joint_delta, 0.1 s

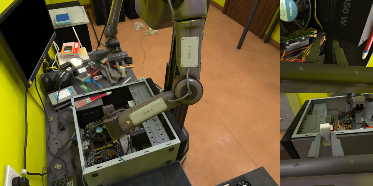R joints 2 56 -65 100 -22 35 -173, 224 -42 210, 1 98 -21, 100 -1 0, 18. L joints 4 32 -24 71 -67 -3 76, 359 130 104, -1 -74 -67, -1 -67 74, 24. Torso joints 933. Base. Camera 425 773 901, -24 -65 -72, -94 35 0

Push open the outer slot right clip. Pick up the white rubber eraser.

R500500500500500500500491 L502485489482515496487500 B500500500
